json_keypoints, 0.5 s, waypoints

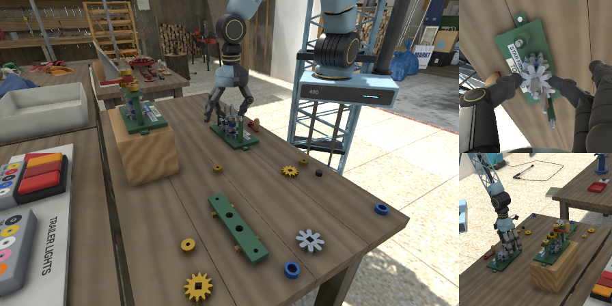R 404 -329 109, 0 0 -100, 45 -89 0, 42, tips 0 -34 176, 30 95 177, 0 32 178, -30 94 177. Base. Camera 1179 -36 436, -79 -31 -52, -36 93 -2
{"arm": {"points": [405.0, -328.4, 229.2, 390.4, -300.8, 109.2, 418.6, -356.3, 109.2], "thumb": [0.0, -34.0, 175.6], "index": [30.3, 94.5, 176.6], "middle": [0.0, 31.6, 177.5], "ring": [-30.3, 94.3, 176.6]}, "base": [0.0, 0.0, 0.000]}

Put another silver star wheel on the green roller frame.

{"arm": {"points": [404.0, -328.5, 213.3, 393.1, -307.8, 93.2, 414.6, -350.2, 93.4], "thumb": [0.0, -26.8, 173.6], "index": [30.3, 94.2, 176.8], "middle": [0.0, 20.8, 174.6], "ring": [-30.3, 94.2, 176.7]}, "base": [-0.2, 0.0, 0.000]}
